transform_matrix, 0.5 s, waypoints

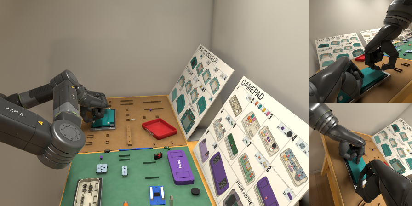R 407 103 28, 0 0 -100, 92 38 0, 0, tips 18 35 106, 19 54 109, 6 45 62, -10 43 56, -22 42 51. L 446 161 25, 18 -63 -76, -77 39 -51, 0, tips 21 -44 80, 17 -51 125, 6 -43 74, -10 -40 66, -22 -39 60. Base. Camera 279 -889 538, 33 85 -41, 93 -36 -1
right matrix: -0.383 0.924 0.001 0.407 0.924 0.383 0.000 0.103 0.000 0.001 -1.000 0.028; gripper: 0.000; thumb: 0.018 0.035 0.106; index: 0.019 0.054 0.109; middle: 0.006 0.045 0.062; ring: -0.010 0.043 0.056; little: -0.022 0.042 0.051
left matrix: -0.617 -0.766 0.181 0.446 -0.672 0.394 -0.627 0.161 0.409 -0.509 -0.758 0.025; gripper: 0.000; thumb: 0.021 -0.044 0.080; index: 0.017 -0.051 0.125; middle: 0.006 -0.043 0.074; ring: -0.010 -0.040 0.066; little: -0.022 -0.039 0.060
base: 0.000 0.000 0.000

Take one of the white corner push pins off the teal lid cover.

right matrix: -0.383 0.924 0.000 0.436 0.924 0.383 -0.001 0.056 -0.001 0.000 -1.000 0.040; gripper: 0.001; thumb: 0.018 0.040 0.103; index: 0.020 0.048 0.105; middle: 0.006 0.045 0.063; little: -0.021 0.042 0.051
left matrix: -0.615 -0.769 0.176 0.446 -0.675 0.397 -0.622 0.160 0.409 -0.501 -0.763 0.021; thumb: 0.021 -0.044 0.081; index: 0.016 -0.055 0.125
